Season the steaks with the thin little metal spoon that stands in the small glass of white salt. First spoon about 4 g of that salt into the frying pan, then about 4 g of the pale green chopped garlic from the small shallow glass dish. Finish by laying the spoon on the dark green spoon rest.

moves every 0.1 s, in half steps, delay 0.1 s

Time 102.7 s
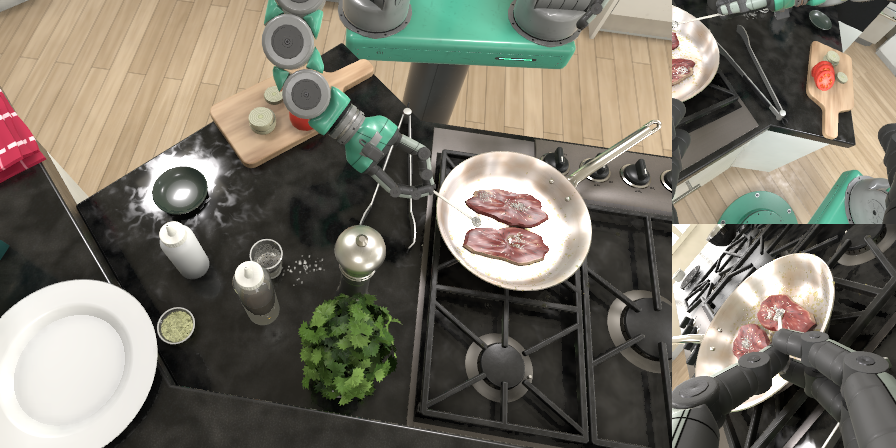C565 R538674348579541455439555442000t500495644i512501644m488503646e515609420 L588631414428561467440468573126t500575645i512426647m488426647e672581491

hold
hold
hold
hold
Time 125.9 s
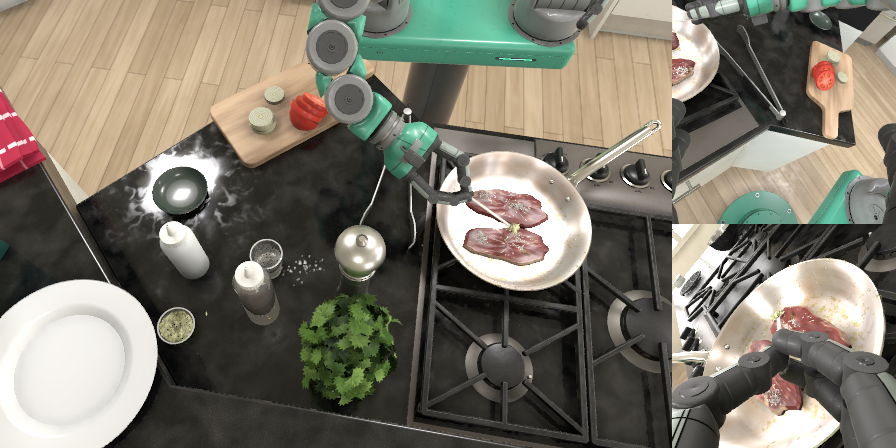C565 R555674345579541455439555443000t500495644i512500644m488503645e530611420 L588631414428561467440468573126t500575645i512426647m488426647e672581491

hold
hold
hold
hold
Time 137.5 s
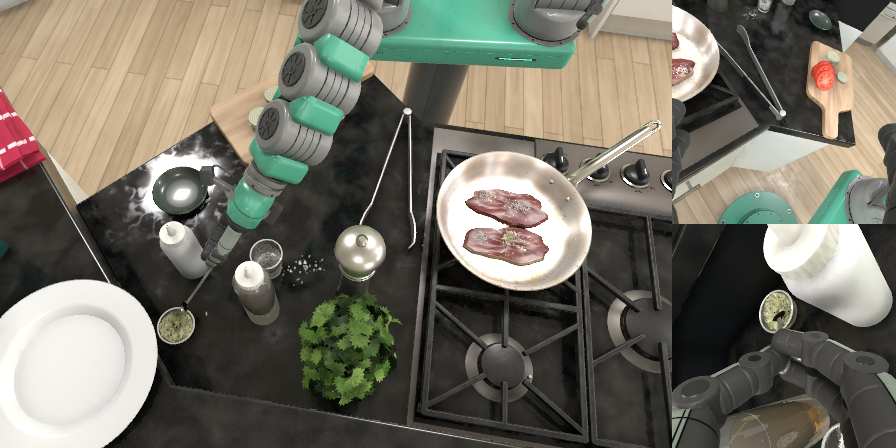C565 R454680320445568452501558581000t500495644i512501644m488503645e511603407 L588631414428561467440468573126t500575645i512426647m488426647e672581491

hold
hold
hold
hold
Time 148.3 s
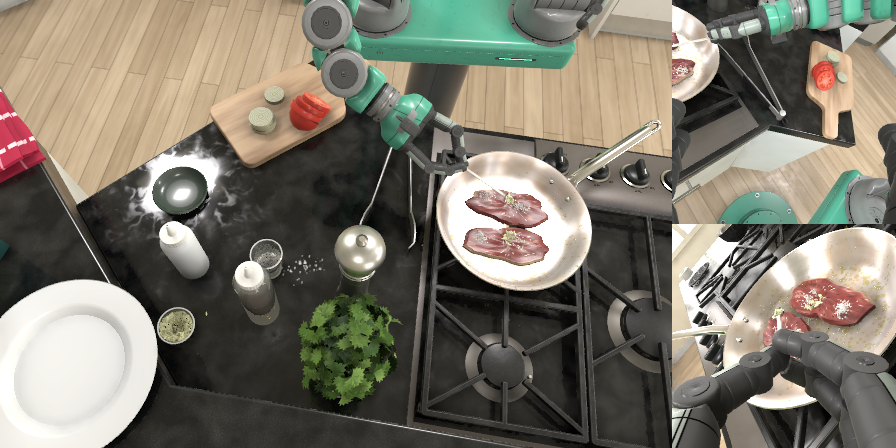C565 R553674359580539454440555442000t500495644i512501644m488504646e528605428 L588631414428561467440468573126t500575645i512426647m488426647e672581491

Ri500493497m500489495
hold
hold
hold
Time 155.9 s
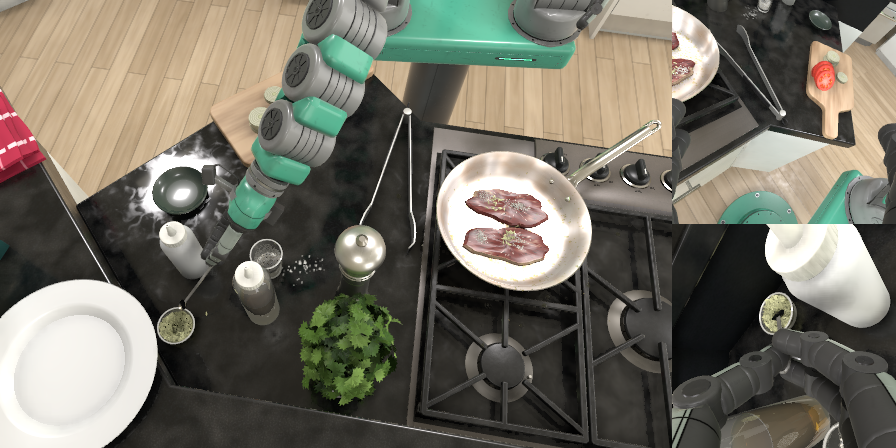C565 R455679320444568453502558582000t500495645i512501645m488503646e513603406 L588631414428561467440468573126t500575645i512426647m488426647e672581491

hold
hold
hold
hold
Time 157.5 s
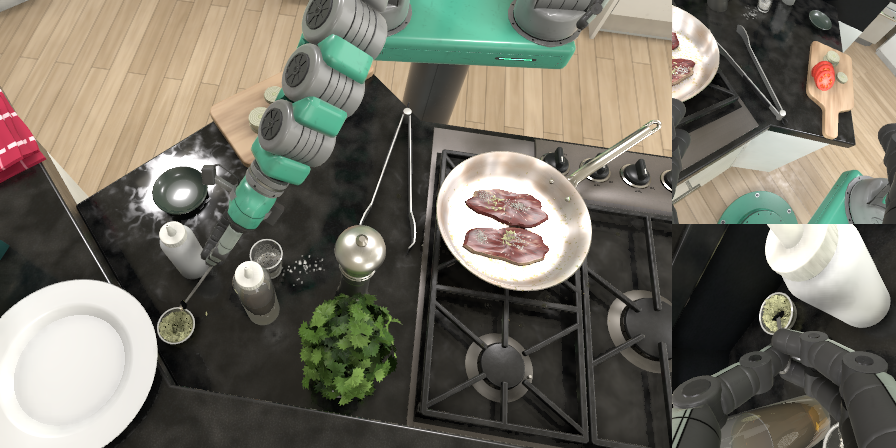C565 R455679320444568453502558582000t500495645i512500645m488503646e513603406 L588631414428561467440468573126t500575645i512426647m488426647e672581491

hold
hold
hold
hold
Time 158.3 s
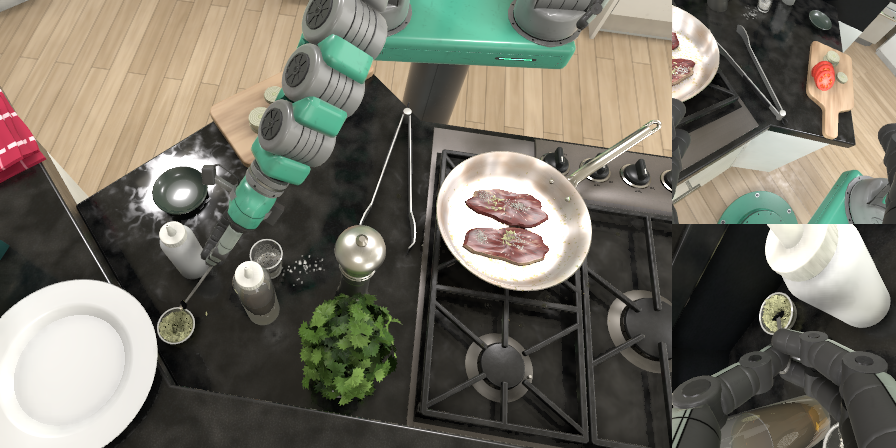C565 R455679320444568453502558582000t500495645i512500645m488503646e513603406 L588631414428561467440468573126t500575645i512426647m488426647e672581491

hold
R497506492497508490500
R494512484498514484500
R492516481502512484500
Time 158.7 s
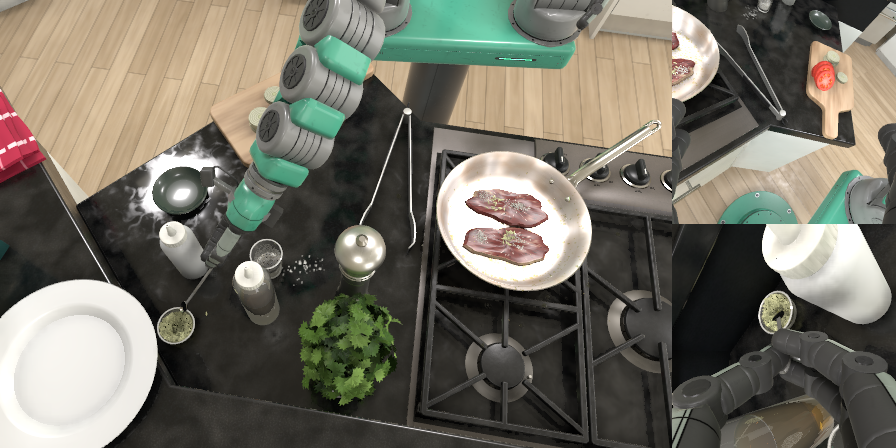C565 R454681319446571456510558581000t500495645i512500645m488503646e510604404 L588631414428560467440468573126t500575645i512426647m488426647e672581491

R490516481505506487500
R485518485503504492500
R487520487501504494500
R489518491500502498500
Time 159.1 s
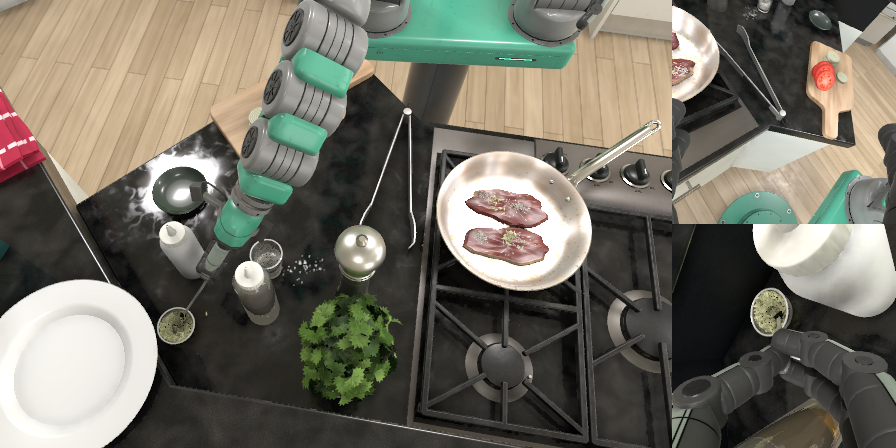C565 R451685315450576460518555582000t500495645i512500645m488503646e504608399 L588631414428560467440468573126t500575645i512426647m488426647e672581491

R491514493496500502500
R496512496493496511500
R500516500492492519500
R502520504494488525500
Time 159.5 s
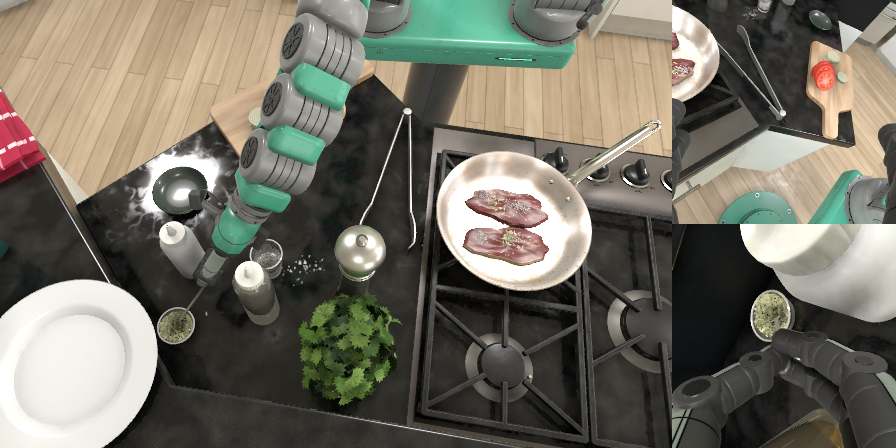C565 R450688314445571456512559580000t500495645i512500645m488503646e507610399 L588631414428561467440468573126t500575645i512426647m488426647e672581491

R502518500497486526500
R500518502500486524500
R500514500502488524500
R502508500500490520500
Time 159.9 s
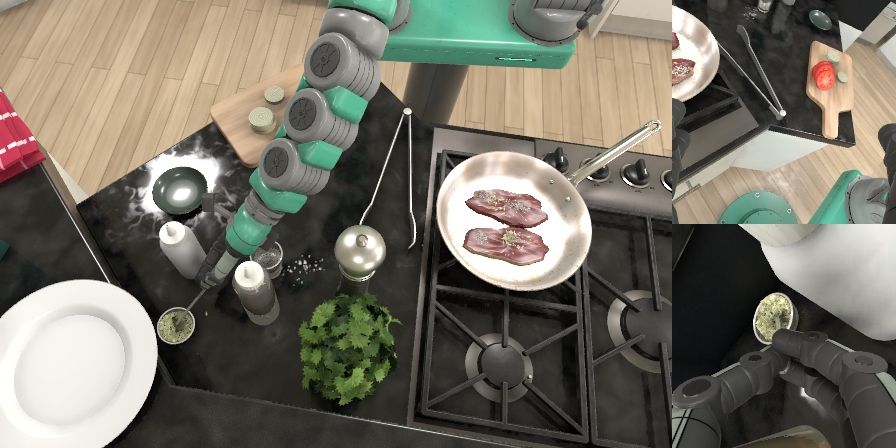C565 R450691314437559449492560580000t500495645i512500645m488503646e516616399 L588631414428561467440468573126t500575645i512426647m488426647e672581491

R504506504499492514500
R503498508497496510500
R505492508495496509500
R511488509493494509500
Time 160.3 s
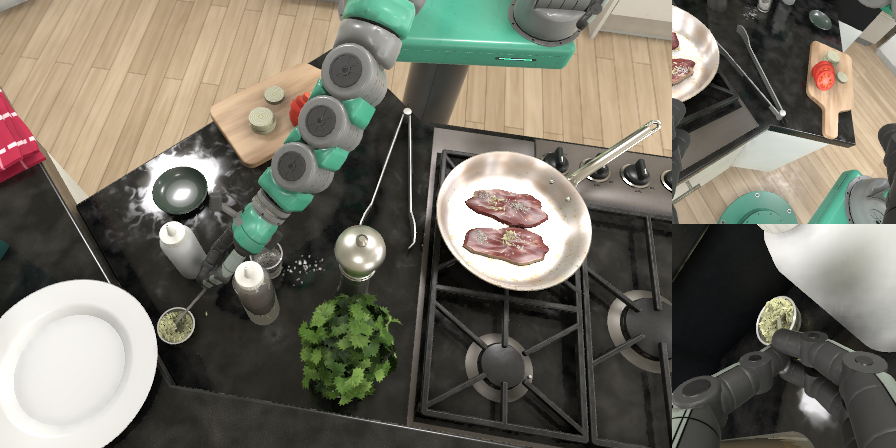C565 R451691315435552445484560578000t500495645i512500645m488503646e522620401 L588631414428561467440468573126t500575645i512426647m488426647e672581491

R514486517493490509500
R519478530495482509500
R524474542499474508500
R521468552503468506500
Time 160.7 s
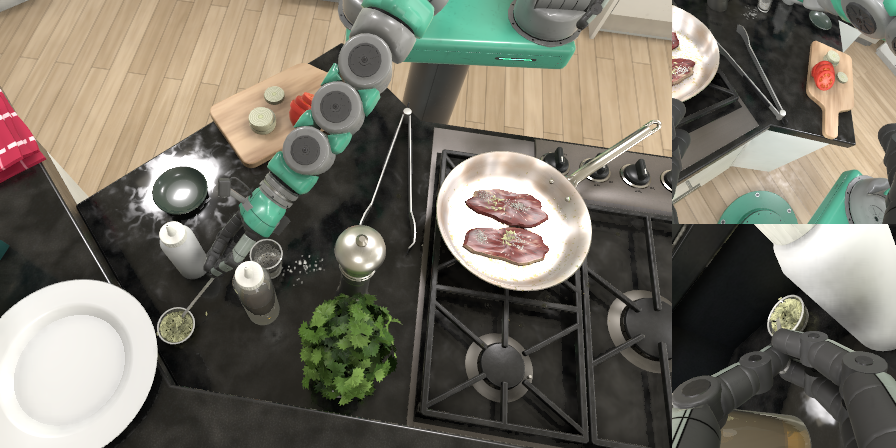C565 R455686321439546436470562573000t500495645i512500645m488503646e534624409 L588631414428561467440468573126t500575645i512426647m488426647e672581491

R517468555505462506500e534510559
R512466559507456505500e509496553
R512456561507448505500e479472550
R514456561505440506500e448448545
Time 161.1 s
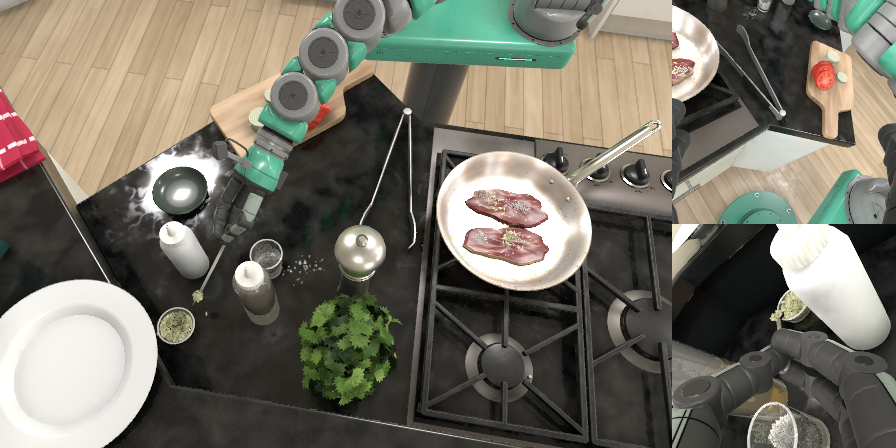C565 R459678333459546421446557562000t500495645i512500645m488503646e537624421 L588631414428561467440467573126t500575645i512426647m488426647e672581491

R516460559505436506500e420430542
R525464552502434504500e403424540
R539466544500434502500e395428538
R552472537498434502500e410452529
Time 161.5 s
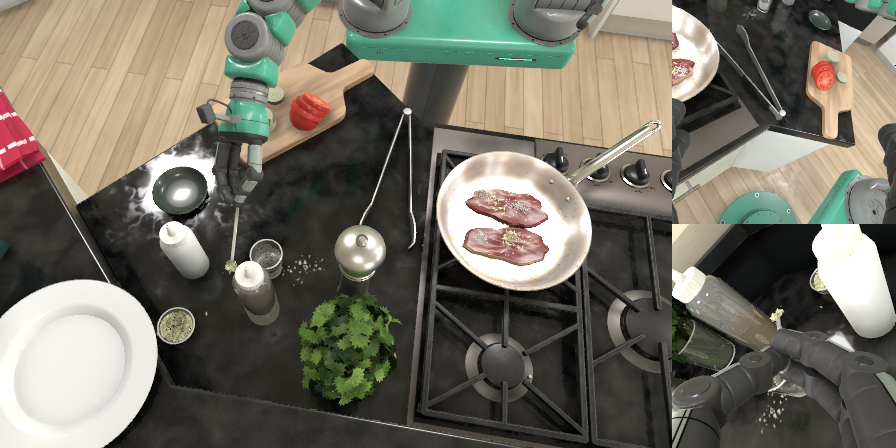C565 R465671345496547412422553532000t500495645i512500645m488503646e520610429 L588631414428560467440467573126t500575645i512426647m488426647e672581491

R563478528496438500500e435484514
R578486520494442499500e458504502
R590492515494444497500e464496500
R601494508494448497500e476492496
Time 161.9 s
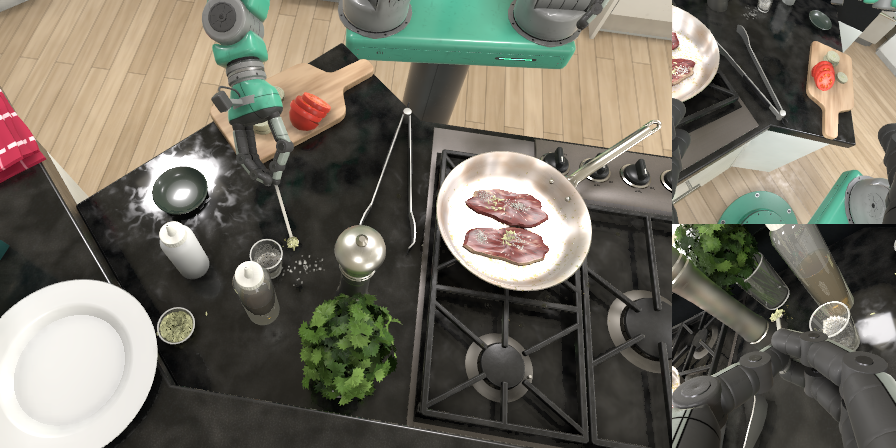C565 R482668350531544416415553497000t500495645i512500645m488503646e511608431 L588631414428561467440468573126t500575645i512426647m488426647e672581491

R611498501494454497500e491494491
R618502495496458496500e501492488
R625504488496460496500e514498483
R627506484496464496500e532508477
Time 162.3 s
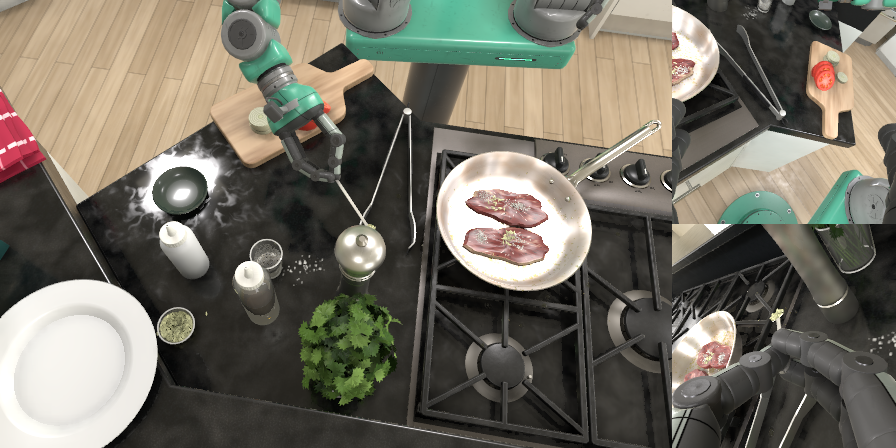C565 R510668350558541430423555468000t500495645i512500645m488503646e513607429 L588631414428561467439468573126t500575645i512426647m488426647e672581491

R629506481498468496500e538508476
R626508478498470498500e532498477
R624510476498472500500
R616512477500476500500
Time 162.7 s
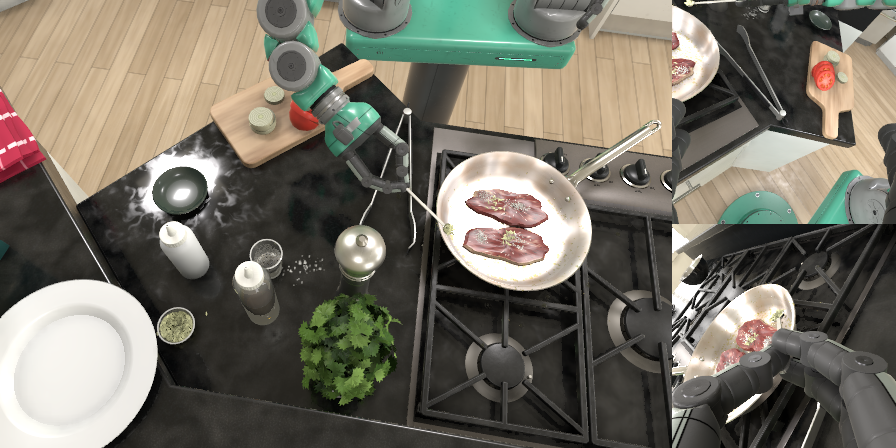C565 R537671345572540443432555452000t500495645i512500645m488503646e521608425 L588631414428561467439468573126t500575645i512426647m488426647e672581491

R610512477500480500500
R596510479500484500500e544514480
R582510480500486502500e540516482
R567508483500488502500e531512485
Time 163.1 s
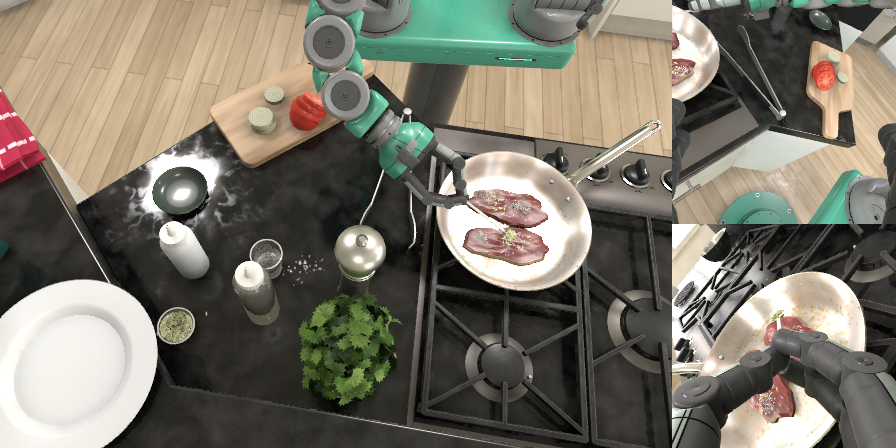C565 R557673341578541452437554444000t500495645i512500645m488503646e530610420 L588631414428561467439468573126t500575645i512426647m488426647e672581491

R553506487500492500500
R531504493500496500500
R512502497
hold
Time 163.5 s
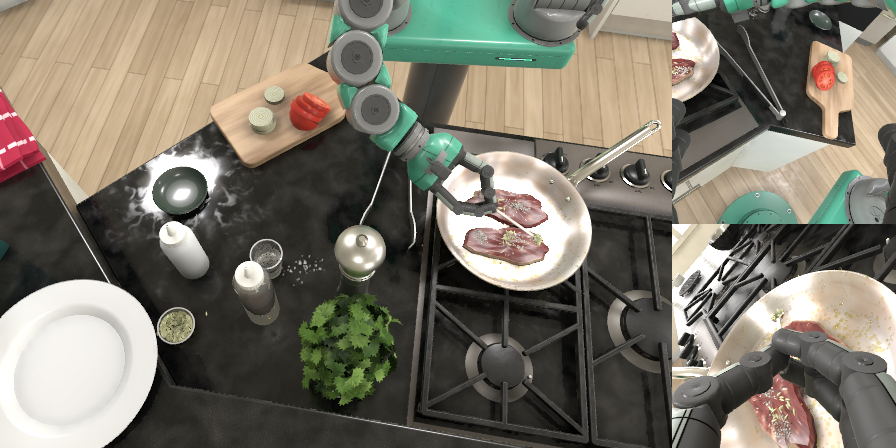C565 R563674340579541455439554442000t500495645i512500645m488503646e534611418 L588631414428561467440468573126t500575645i512426647m488426647e672581491

hold
hold
hold
Rm500488494
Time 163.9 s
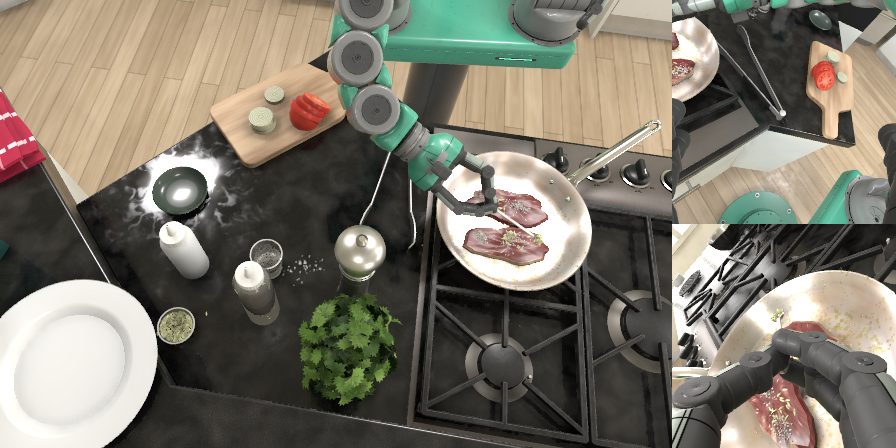C565 R563674340579541455439554442000t500495645i512500645m488503646e533611418 L588631414428561467440468573126t500575645i512426647m488426647e672581491

hold
hold
hold
hold
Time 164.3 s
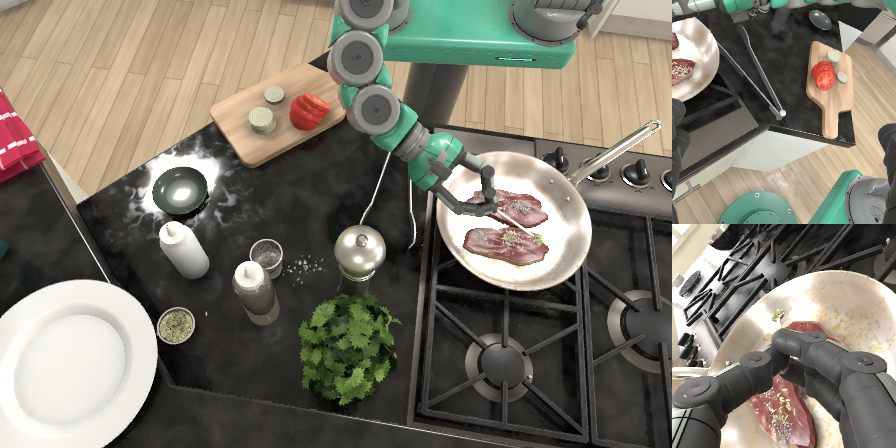C565 R563674340579541455439554442000t500495645i512500645m488503646e533611418 L588631414428561467440468573126t500575645i512426647m488426647e672581491

hold
hold
hold
hold
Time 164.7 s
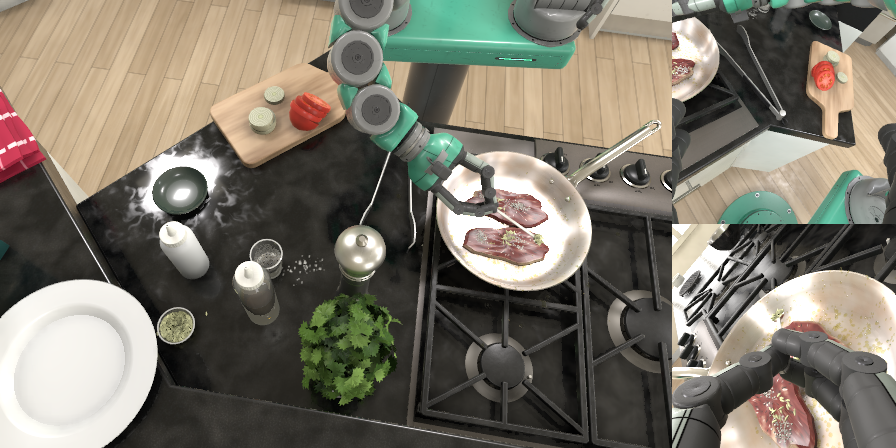C565 R563674340579541455439554442000t500495645i512500645m488503646e533611418 L588631414428561467440468573126t500575645i512426647m488426647e672581491

hold
hold
hold
hold
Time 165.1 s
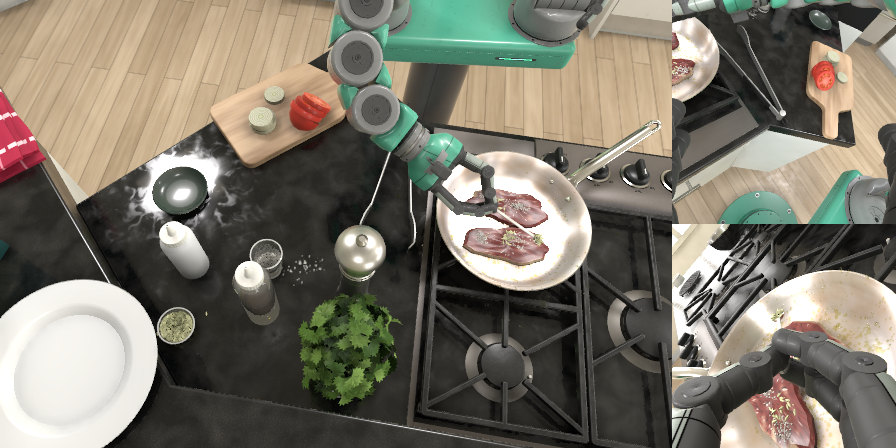C565 R563674340579541455439554442000t500495645i512500645m488503646e533611418 L588631414428561467440468573126t500575645i512426647m488426647e672581491

hold
hold
hold
hold
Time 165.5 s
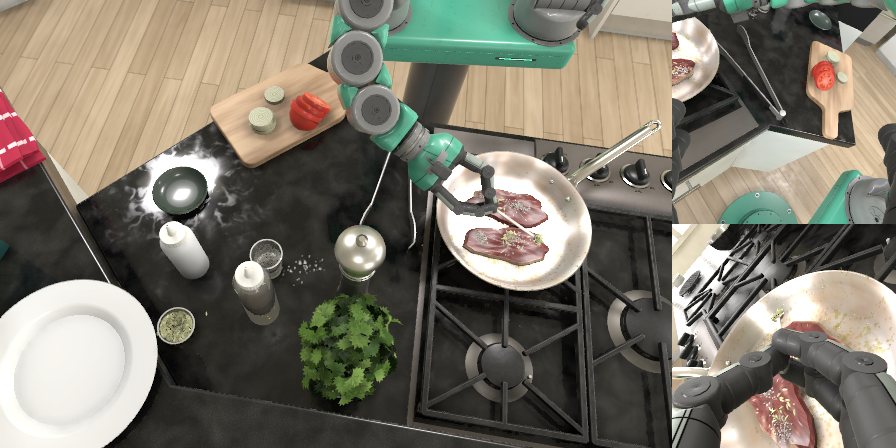C565 R563674340579541455439554442000t500495645i512500645m488503646e533611418 L588631414428561467440468573126t500575645i512426647m488426647e672581491

hold
hold
hold
hold
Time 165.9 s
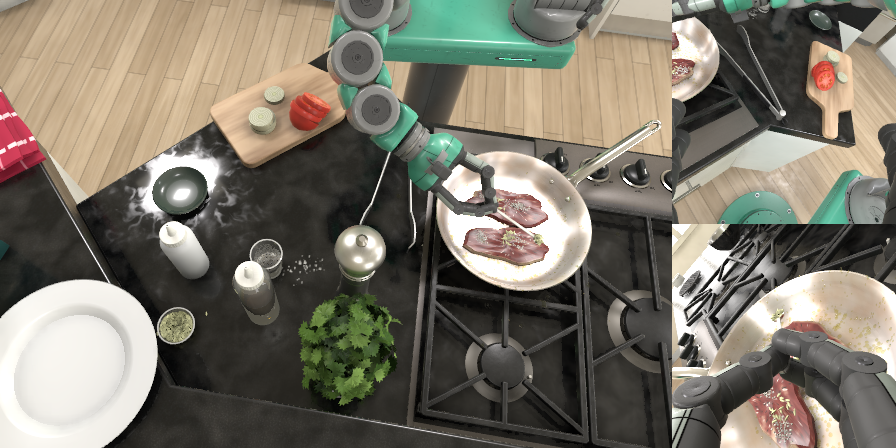C565 R563674340579541455439554442000t500495645i512500645m488503646e533611418 L588631414428561467440468573126t500575645i512426647m488426647e672581491

hold
hold
hold
hold
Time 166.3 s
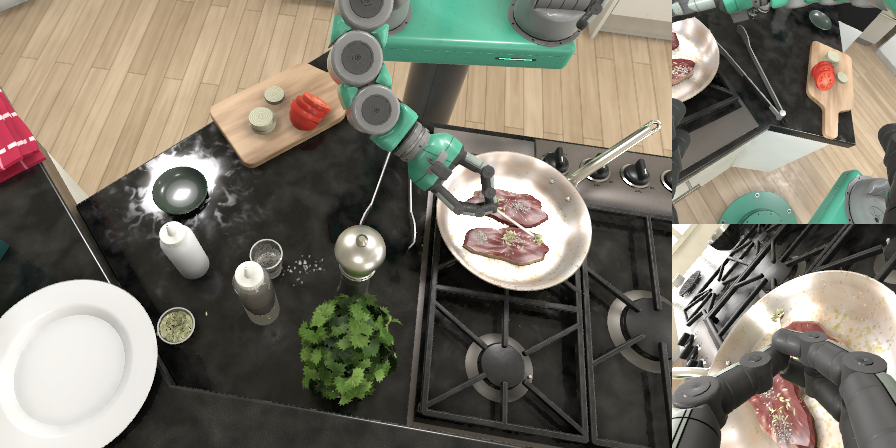C565 R563674340579541455439554442000t500495645i512500645m488503646e533611418 L588631414428561467440468573126t500575645i512426647m488426647e672581491

hold
hold
hold
hold
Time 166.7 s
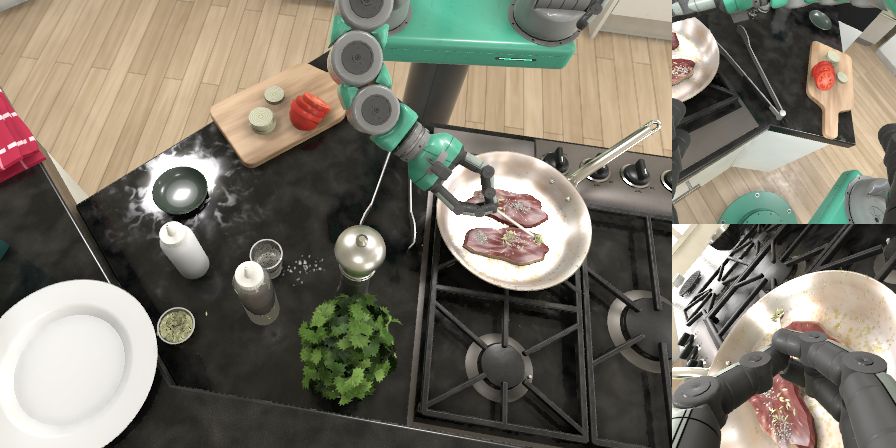C565 R563674340579541455439554442000t500495645i512500645m488503646e533611418 L588631414428561467440468573126t500575645i512426647m488426647e672581491

hold
hold
hold
hold
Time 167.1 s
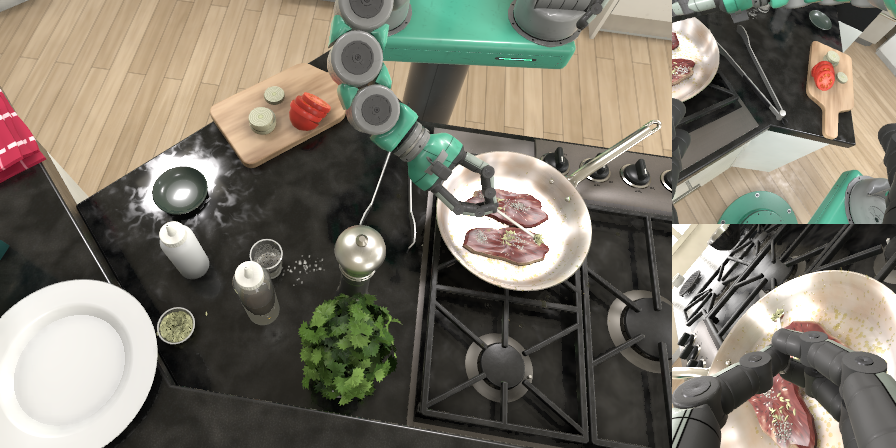C565 R563674340579541455439554442000t500495645i512500645m488503646e533611418 L588631414428561467440468573126t500575645i512426647m488426647e672581491

hold
hold
hold
hold
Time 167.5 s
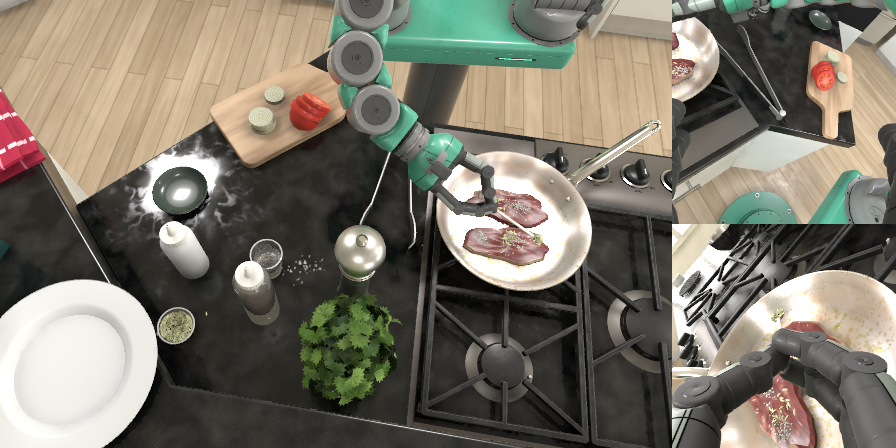C565 R563674340579541455439554442000t500495645i512500645m488503646e533611418 L588631414428561467440468573126t500575645i512426647m488426647e672581491

hold
hold
hold
hold
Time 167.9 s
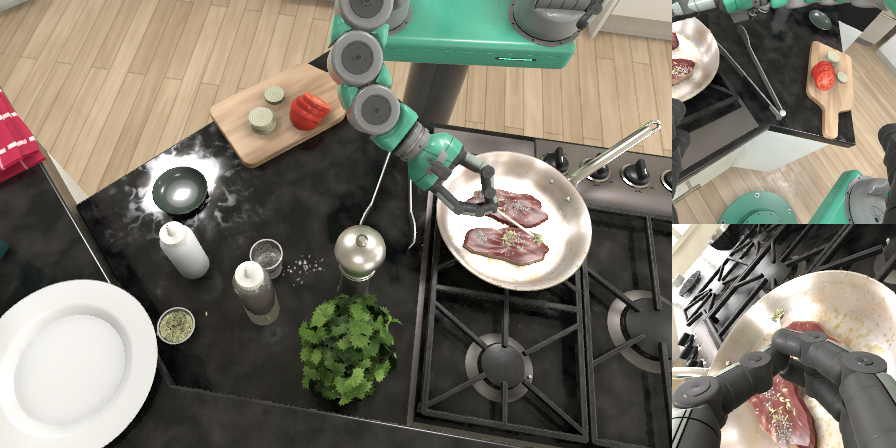C565 R563674340579541455439554442000t500495645i512500645m488503646e533611418 L588631414428561467440468573126t500575645i512426647m488426647e672581491

hold
R502506500483492512500
R502510500464482524500
R502510500447474531500
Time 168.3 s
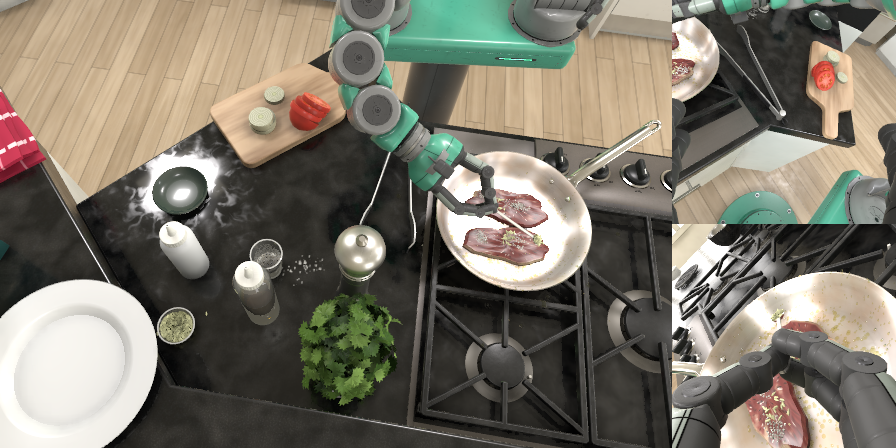C565 R563675340579542454439541432000t500495645i512500645m488503646e535612418 L588631414428561467440468573126t500575645i512426647m488426647e672581491

R502508502437470538500e515510505
R500504502428464543500e513506505
R500498502422460546500e506504503
R500498502420458548500e508508503
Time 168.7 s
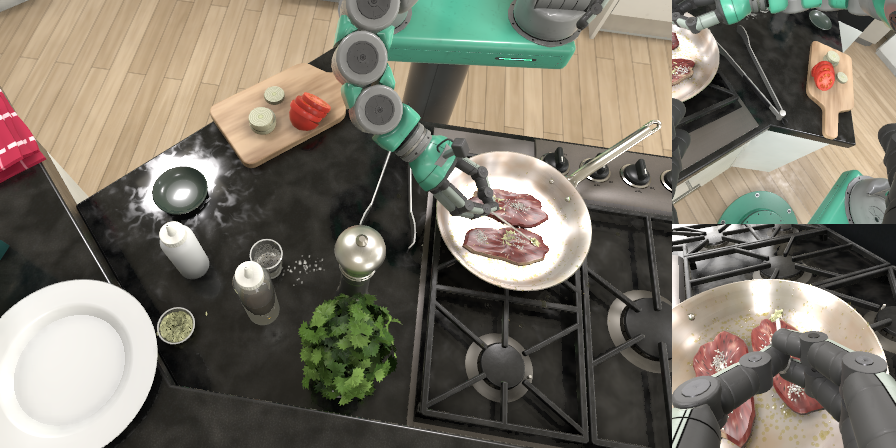C565 R563676340578541453460475412000t500495645i512500645m488503646e537614419 L588631414428561467440468573126t500575645i512426647m488426647e672581491

R500498504420456548500e502500502
R500500502422456548500e492492497
R498500502422456546500e490494497
R498502502430458543500e492500497
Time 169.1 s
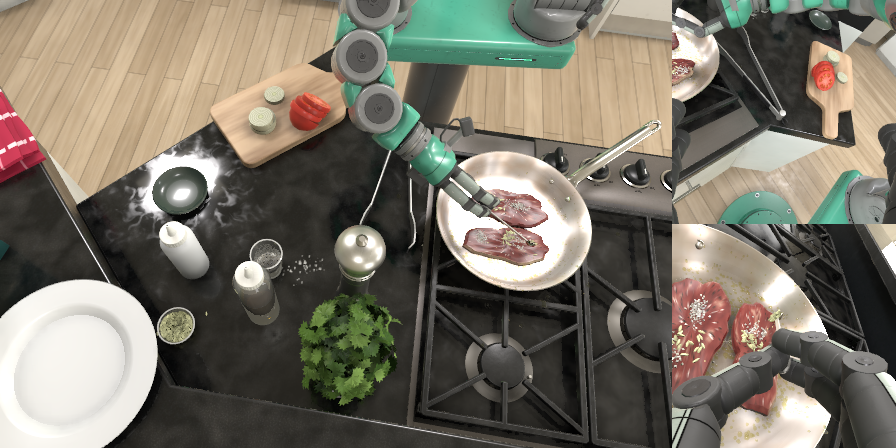C565 R563676341578542454499427432000t500495645i512500645m488503646e537614419 L588631414428561467440468573126t500575645i512426647m488426647e672581491

R498502500436460540500e491500495
R498502500447468531500e489496495
R496502500458474524500
R494500501471484515500
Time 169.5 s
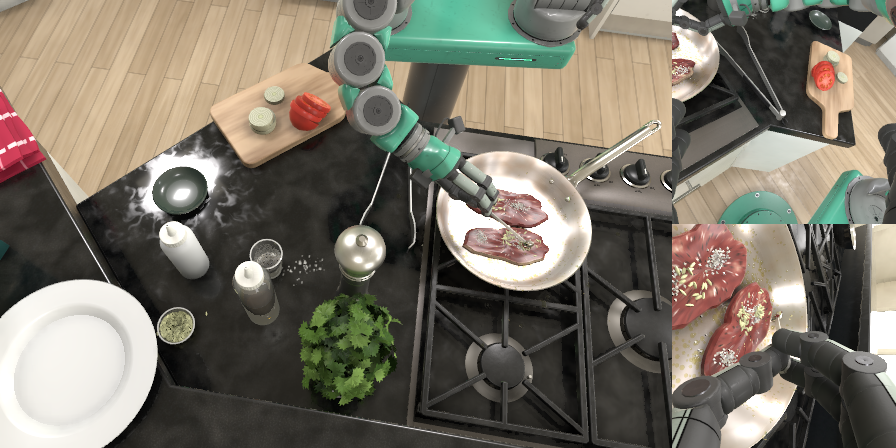C565 R563676341579543456532410469000t500495645i512500645m488503646e535614418 L588631414428561467440468573126t500575645i512426647m488426647e672581491

R488496501483492508500
R478494506494500501500
R465490509502506496500
R449486511509512491500
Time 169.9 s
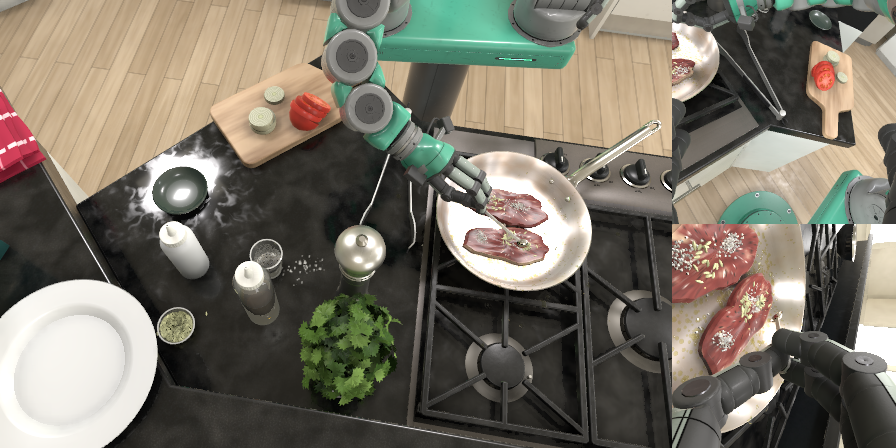C565 R558675342579541454534409476000t500495645i512500645m488503646e533613419 L588631414428561467440468573126t500575645i512426647m488426647e672581491

R437482514517518486500
R427478515522524482500
R419478516526528479500e456478520
R411478517532534475500e452478523
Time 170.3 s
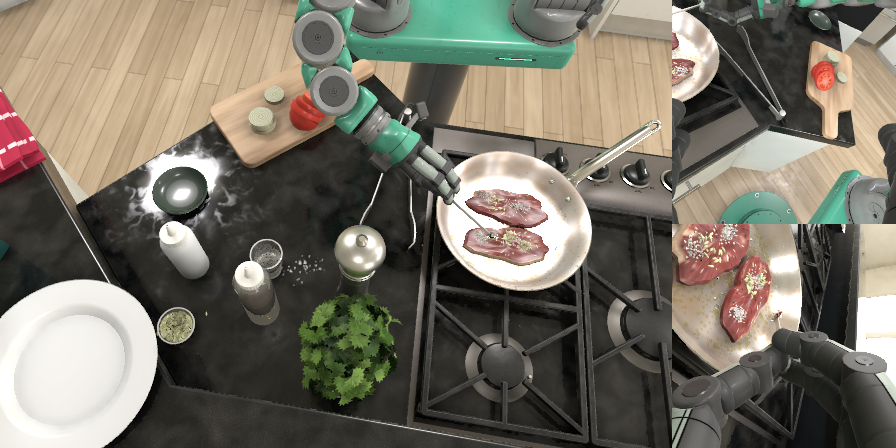C565 R540670345575539446513412455000t500495645i512500645m488503646e524609422 L588631414428560467440467573126t500575645i512426647m488426647e672581491

R401480516535538472500e446474525
R395486516539542468500e438474526
R393486516541546464500e438474528
R393490514542548460500e439474530
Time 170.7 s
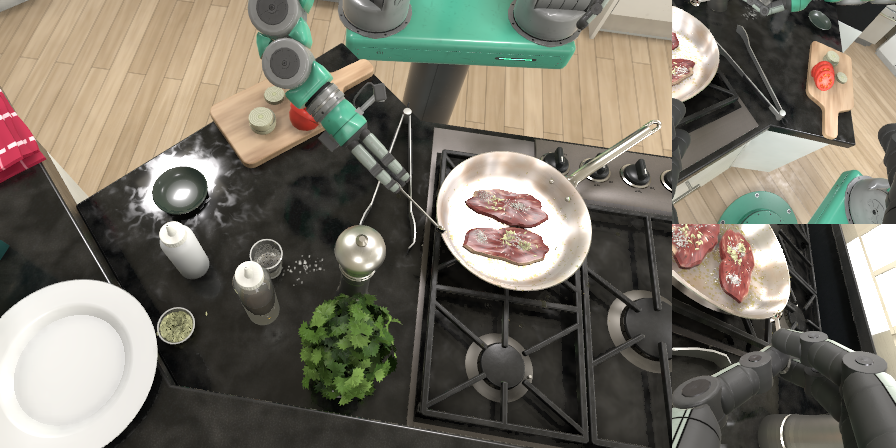C565 R520667348567539436480427435000t500495645i512500645m488503646e511603428 L588631414428560467440467573126t500575645i512426647m488426647e672581491

R391490513542552458500e441476532
R390494509542556456500e445478534
R394496506540558452500e451478533
R398498502537562450500e459482532
